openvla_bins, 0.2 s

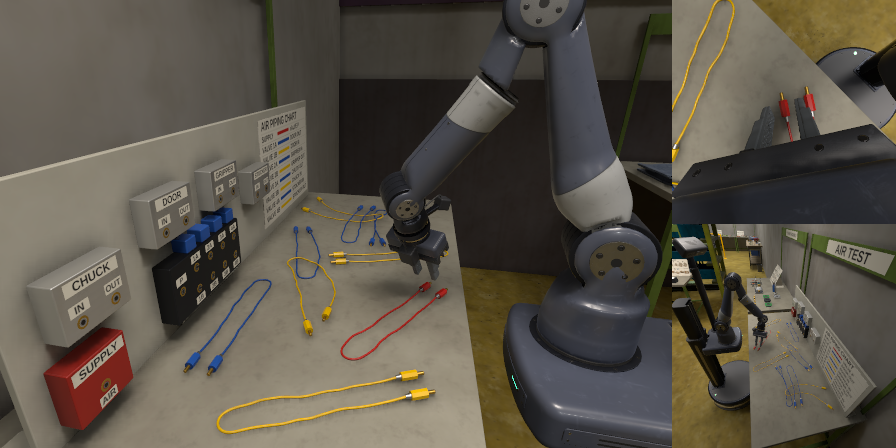R 193 100 855, 34 67 66, 76 22 -62, 30. Base. Camera 458, 0 -93 -37

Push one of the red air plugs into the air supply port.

128 134 133 128 131 129 71 128 128 128
